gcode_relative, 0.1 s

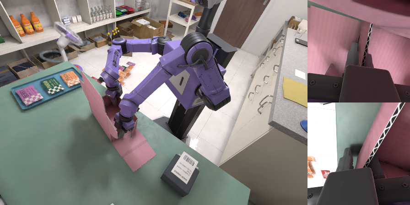R 448 -94 819, -10 -3 -99, 72 68 -9, 27. L 500 130 818, 27 8 -96, 31 -95 1, 7. Base. Camera 598 493 1502, -39 -54 -74, -88 46 14

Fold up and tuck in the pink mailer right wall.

T1 G91 G1 X0.0 Y0.0 Z0.0 A0.0 B0.0 C0.0 S25.9
T2 G91 G1 X0.0 Y0.0 Z0.0 A0.0 B0.0 C0.0 S0.0
